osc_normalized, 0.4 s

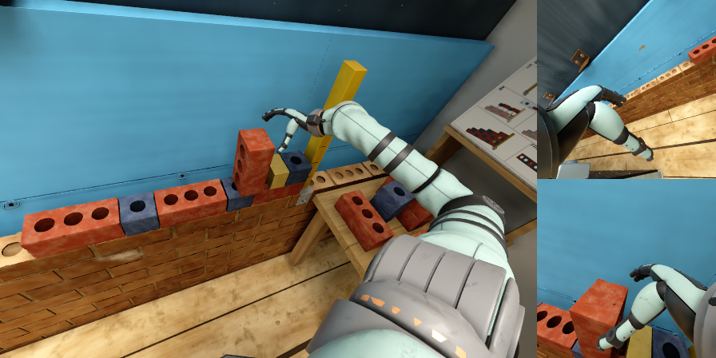R 468 -506 850, 37 50 -78, 87 -48 11, 81, tips 12 -20 98, 18 99 98, 4 100 99. L 318 457 1120, 0 0 -100, -100 0 0, 81, tips 13 10 103, 18 -89 104, 3 -90 105. Base. Head -49 38. Camera 188 -65 1242, 33 -59 -73, -73 -66 20

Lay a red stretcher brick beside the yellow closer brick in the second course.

[0.053, 0.114, -0.163, 0.000, 0.000, 0.000, -1.00, 0.000, 0.000, 0.000, 0.000, 0.000, 0.000, 0.000, 0.000, 0.000, 0.000, 0.000, 0.000, 0.000, 0.000, 0.000, -1.00, 0.000, 0.000, 0.000, 0.000, 0.000, 0.000, 0.000, 0.000, 0.000, 0.000, 0.000, 0.000, 0.000, 0.000]
